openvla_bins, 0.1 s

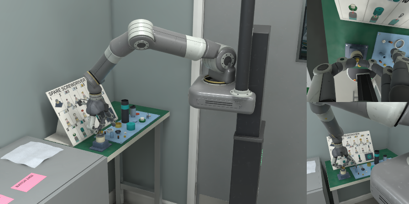R -272 143 2026, 2 92 39, 41 -36 84, 4, tips 0 -16 158, 30 101 174, 0 11 160, -30 101 174. Base. Camera 899, 0 -94 -34

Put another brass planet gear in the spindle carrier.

128 128 128 128 128 128 0 128 127 129 128 128 128 128 130 129 128 128 128 128 128 128
